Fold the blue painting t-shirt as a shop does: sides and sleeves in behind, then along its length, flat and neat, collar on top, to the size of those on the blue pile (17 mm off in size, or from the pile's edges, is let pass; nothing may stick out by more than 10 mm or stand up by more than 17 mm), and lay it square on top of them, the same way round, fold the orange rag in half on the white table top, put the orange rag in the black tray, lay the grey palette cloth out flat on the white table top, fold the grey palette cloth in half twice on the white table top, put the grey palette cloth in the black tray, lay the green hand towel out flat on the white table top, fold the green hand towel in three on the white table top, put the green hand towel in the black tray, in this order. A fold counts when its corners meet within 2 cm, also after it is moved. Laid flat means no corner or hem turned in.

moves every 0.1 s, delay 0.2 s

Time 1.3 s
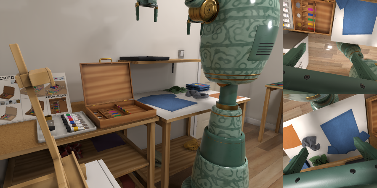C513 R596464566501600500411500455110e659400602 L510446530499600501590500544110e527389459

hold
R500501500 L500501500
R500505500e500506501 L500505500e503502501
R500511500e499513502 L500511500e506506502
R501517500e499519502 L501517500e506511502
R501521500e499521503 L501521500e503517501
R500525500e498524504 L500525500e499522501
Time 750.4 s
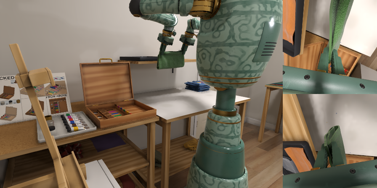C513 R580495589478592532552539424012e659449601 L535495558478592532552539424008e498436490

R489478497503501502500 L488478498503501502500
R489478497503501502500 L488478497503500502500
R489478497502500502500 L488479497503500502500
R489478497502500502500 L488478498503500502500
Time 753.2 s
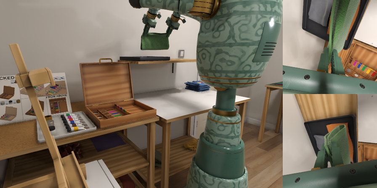C513 R552462609468582547546557432011e639435597 L507462579468582547546557432008e497427487

hold
hold
hold
hold
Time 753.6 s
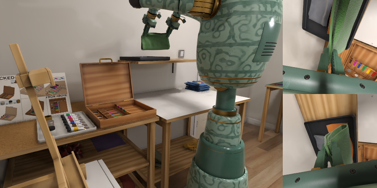C513 R552462609468582547546557432011e639435597 L507462579468582547546557432008e497427487

hold
hold
hold
hold
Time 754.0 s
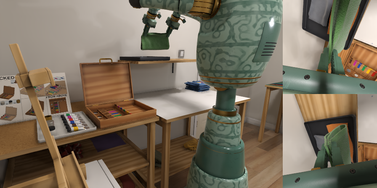C513 R552462609468582547546557432011e639435597 L507462579468582547546557432008e497427487

R497500505501500501500 L496500506501500501500
R493501511 L493501511502500501500
R491502514502501501500 L491502514502500501500
R491503514502500501500 L490502514502500502500
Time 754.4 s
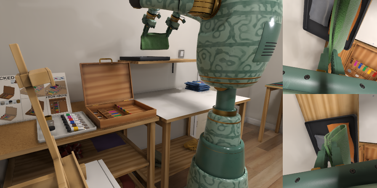C513 R551462611467582548546558432011e638435596 L506462580468582548545558432008e497427487

R492502513502500501500 L491502513502500502500
R492501513502500501500 L492501512
R492501513502500501500 L492501512502500501500
R492502513502500502500 L491501513503500502500
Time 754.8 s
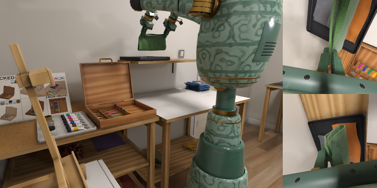C513 R547463617467580550545560433011e636437596 L502463587467580550544560433008e499430490

R491502513 L491502513
R492502513502500501500 L491502513502500501500
R493503512502500501500 L492503512502500501500
R493505511502500501500 L493505511502500502500
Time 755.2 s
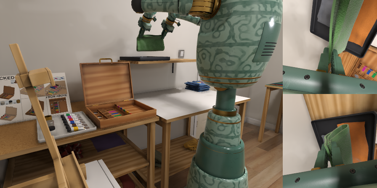C513 R543464623465578551544562435011e633439594 L498464592465578551544562435008e500432494

R493505511502500501500 L493506511502500502500
R493506512502500501504 L493506511
R493506512502500501500 L493505511502500501500
R494506511502500501500 L493506511502500501500
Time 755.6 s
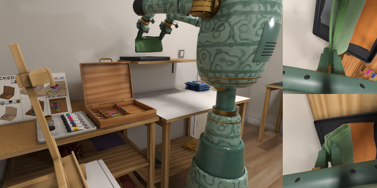C513 R539467628464577553543564437009e630440593 L494467597464577553542564436008e502434497

R494506511502500501500 L493506511502500502500
R494505510501500502500 L493505510502500502500
R496503506501500501500 L496502506
hold
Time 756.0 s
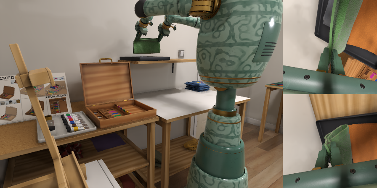C513 R536470633463575555542566438008e627442592 L491470602463575555541566437008e504436500

hold
hold
hold
R501499500
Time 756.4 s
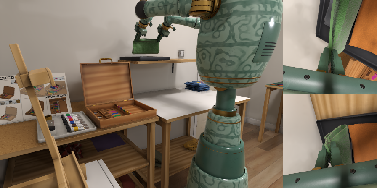C513 R535470634463574555542567438008e626443591 L490470603463574555541567438008e505437501

R501498500
R501498499
hold
hold
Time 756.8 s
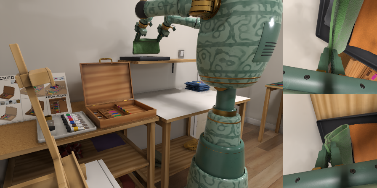C513 R535470634463574555542567438008e626443591 L490470604463574555541567438008e505437501

hold
hold
hold
hold
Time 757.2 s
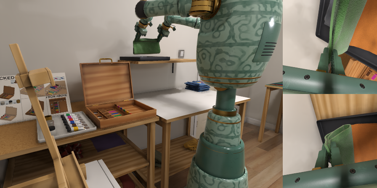C513 R536470634463574555542567438008e626443591 L490470604463574555541567438008e505437501

hold
hold
hold
hold
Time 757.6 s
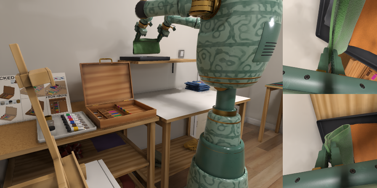C513 R536470634463574555542567438008e626443591 L490470603463574555541567438008e505437501

hold
hold
hold
hold
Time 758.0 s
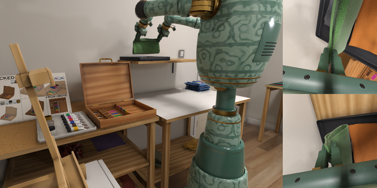C513 R536470634463574555542567438008e626443591 L490470604463574555541567438008e505437501

hold
R499502502 L498503501
R497505504 L496505503
R495507505 L495507505
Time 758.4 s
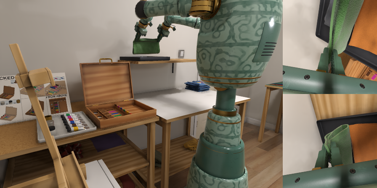C513 R535470634463574555542567438008e626443591 L490470604463574555541567438008e505437501

R495507504 L495506505
R498507502 L497506502
R501507499 L500507499
R502508498 L501508497
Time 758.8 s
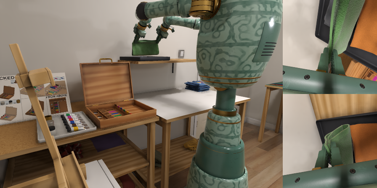C513 R533473636463575555542567438008e624443590 L488473606463575555541567438008e506439503

R502508498 L502508497
R503507495499500500500 L503507495
R505505492499500499500 L504505492499499499500
R506504491498500498500 L505504491498500498500
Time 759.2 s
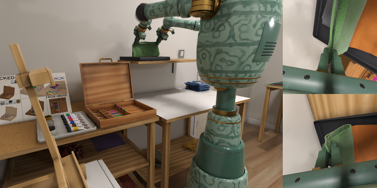C513 R534477635463575555542567438008e625446590 L489477605463574555541567438008e505441502

R506504491 L505504490498500499500
R506505492498500499500 L505505491498500499500
R505505493498500499500 L505505492498500499500
R505505493498500498500 L505505492498500499500
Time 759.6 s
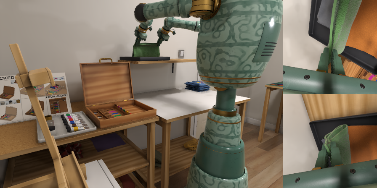C513 R536479632464576553543565437008e627447591 L491479601464576554542565437008e504441500

R505505492498500498500 L504505492498500499500
R505505492498500499500 L504505492498500499500
R505505492498501499500 L505505492498499498500
R505506493497501498500 L505506492497499498500
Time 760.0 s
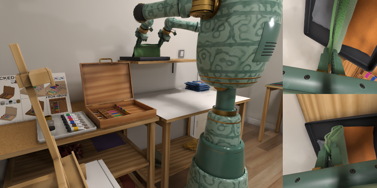C513 R538481628465579551544562435008e628448592 L493481598466578552543562435008e502442498

R505507493497500498500 L504507493497500498500
R504508493497500498500 L504508493497500499500e499498498
R504508493497500498500 L504508493497500499500
R505507493498500498500 L504507492497500498500
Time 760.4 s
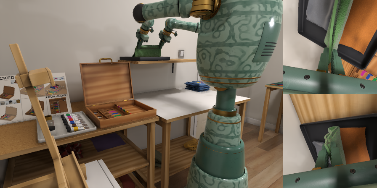C513 R540484626467581548545558432008e629449592 L494484595468581548545558433008e502443497

R505507493498500498500 L505508492497500498500
R504508494497500498500 L504507494498500498500
R503508495 L503507495498500499500
R503508496498500499500 L503508496498500499500
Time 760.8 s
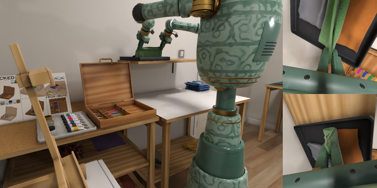C513 R541488623469584546547555430008e630450592 L496488592469584545547555430008e501442496

R503507496498500498500 L503508496498500499500
R503507496498500498500 L503507496498500498500
R503507495498500499500 L502506495498500498500
L501504496
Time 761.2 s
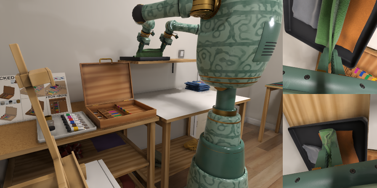C513 R543491621471586543548552429008e630452592 L497491591471585543547552429008e501444496

L501501498499500500500
hold
hold
R499496502 L498496502
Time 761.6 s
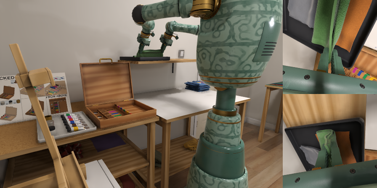C513 R543493620472586542548550428008e631453592 L498493590472586542548550428008e501444496

R497493505501500500500 L497493505501499501500
R496491507502500501500 L496491506502499502500
R496491507503499501500 L497491506502500502500
R497491507502499501500 L497491506502500501500
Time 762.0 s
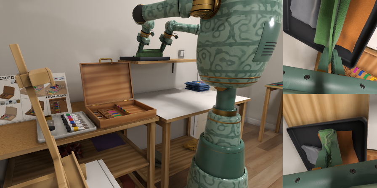C513 R542491622471586542548551429008e630452592 L497491591471586542548551429008e501444497

R497491506502500502500 L496491506502499501500
R496491506502500502500 L496491506503500502500
R496491507503500502500 L496490506503500502500
R497490507503500502500 L496490506503500502500
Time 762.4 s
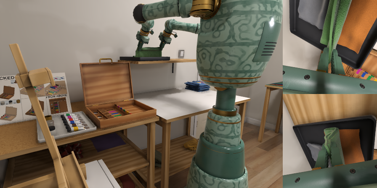C513 R540488625469584545547555431008e629451592 L495488594469584545547554431008e502443498

R497490506503500502500 L496490506502500502500
R497490506503500501500 L496491506502500502500
R496490507503500501500 L496491507503500502500
R495488507503500502500 L496489507504500502500
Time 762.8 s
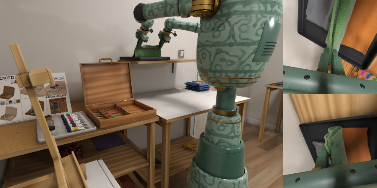C513 R538484628467581548546558433008e628449592 L493484597467581548545558433008e503442499

R496487508504500503500 L495486507504500503500
R496486508504500503500 L495485508504500503500
R496485508504500503500 L495485508504500503500
R496487507504500502500 L496487507503499502500
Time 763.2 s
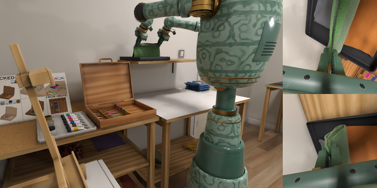C513 R536479631465578552544563436008e627447591 L491479600464578552543563436008e503441500

R496489507503500502500 L496489506503499502500
R496490507502500502500 L496490506502500502500
R496491507502500501500 L496491507502500502500
R495495509502500501500 L494495509502500501500
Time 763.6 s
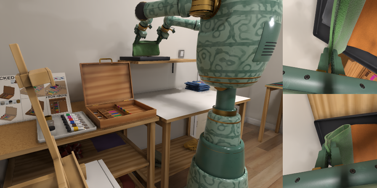C513 R534474634462574555542567438008e626445590 L489474604462574555542567439008e505439501

R494499510502500501500 L493500510503500501500
R497501507502500501500 L496502507
R499500502 L499500502501500501500
hold
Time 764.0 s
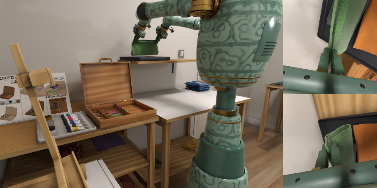C513 R532473638461573556541569440008e623444589 L487473608461572557541569440008e507439504

L500499499
hold
hold
hold
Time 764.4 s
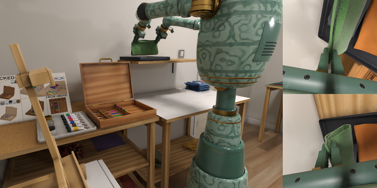C513 R532473638461572557541569441008e623444589 L487473608461572557541569441008e507440504

L501499499
hold
hold
hold
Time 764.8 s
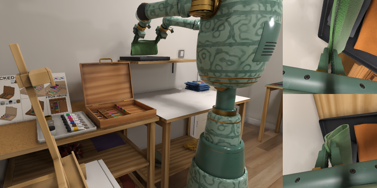C513 R532473638461572557541569441008e623444589 L487473608461572557541569441008e507440504

hold
hold
hold
R501500500
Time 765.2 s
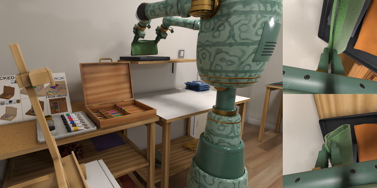C513 R532473638461572557541569441008e623444589 L487473608461572557541569441008e507440504

R501503499 L500503499
R501506498 L501506498
R501508498 L501508498
R502508498 L501508498
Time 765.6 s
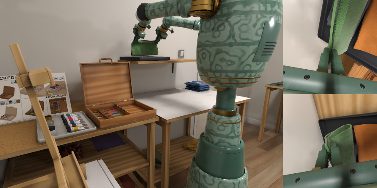C513 R532474638461572557541569441008e623445589 L487474608461572557541569441008e507440504

R503508497499500500500 L502508496499500500500
R504507495499500499500 L503507495498500499500
R504506494498500499500 L503506494
R503507495498501499500 L503506494498500499500
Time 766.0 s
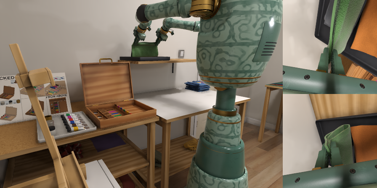C513 R532477637461573556541569440008e624447589 L488478607461573557541569440008e506442503

R503507495498500498500 L503507494498500499500
R504507494498500498500 L503507494498500499500
R505507494498500498500 L504507494498500498500
R505508493497500498500 L505508493497500498500e498498497
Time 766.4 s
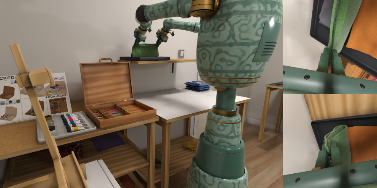C513 R534480635463575554543566438008e625448590 L489481604462575555542566438008e505443502

R505509492497500498500e503500502 L505509492497500498500
R505509492497500498500 L504508492497499498500
R505508493497500498500 L504509492496500498500
R505509493496500497500 L505509492496500498500
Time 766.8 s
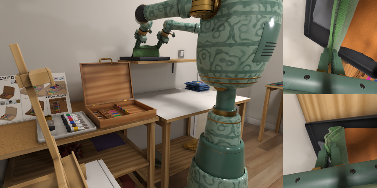C513 R536484632465578551544563436008e626449590 L491484602465578552544563436008e504443501

R505508492496500497500 L505508492497500498500
R505508492497500498500 L505508491497500498500
R505509492497500498500 L505509491496500497500
R506509492496500497500 L505508492496500497500
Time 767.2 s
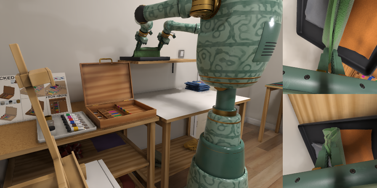C513 R537488629467582547546557433008e626450591 L493488599467581548546558433008e504444500

R505508492496500497500 L505508492496500498500
R505507492497500498500 L504508492497499498500
R503504495 L503505495498499499500
R502501498
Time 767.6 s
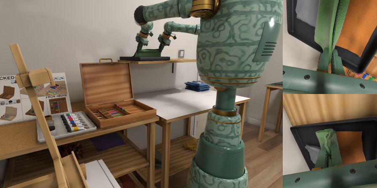C513 R540492626470585543548552430008e627452591 L495492595470585544548553430008e503444499

hold
L500499499
hold
R500500499 L500500499
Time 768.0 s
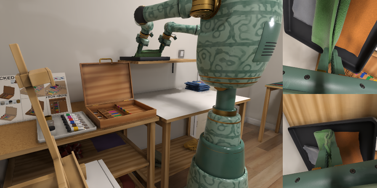C513 R540493625470585543548552430008e628452591 L495493595470586542548552429008e503445499

R502502497499500499500 L501502497499500499500
R503503496 L503503495
R504504495498501499500 L504504494499500499500
R504504494 L503504494498500499500
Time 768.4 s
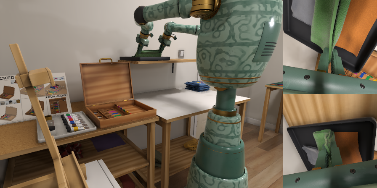C513 R540493625471586542549551429008e628453591 L495494594471586542549551429008e503445499

R504504495499500499500 L503504495
R504505495498500499500 L503504495498500499500
R503505495498500498500 L503505495498500499500
R503505495497500498500 L503505494497500498500
